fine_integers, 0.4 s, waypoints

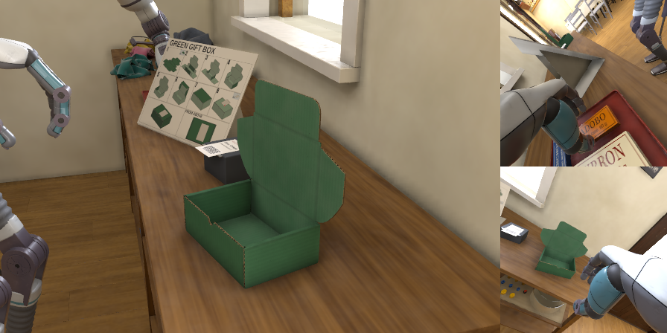R 479 -427 301, 22 8 -97, 91 34 24, 48, tips 22 24 153, 29 92 155, 5 92 154. L 330 757 56, 21 10 -97, -44 90 -1, 57, tips 21 -19 153, 30 -97 154, 6 -97 154. Base. Camera 895 -1093 535, -14 91 -38, 99 15 -1
47864,-42705,30051,17112,24527,2966,4814,2156,2363,15330,2948,9236,15516,549,9197,15400,32991,75713,5552,-6650,28403,687,5702,2143,-1946,15298,3006,-9661,15427,567,-9714,15427,0,0,0

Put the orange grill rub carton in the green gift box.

47857,-42807,29991,17117,24530,2973,4811,2115,2450,15271,2950,9231,15518,546,9213,15405,32931,75553,2123,-6654,28377,742,5693,2171,-1967,15300,3009,-9641,15425,564,-9724,15427,3,-11,0
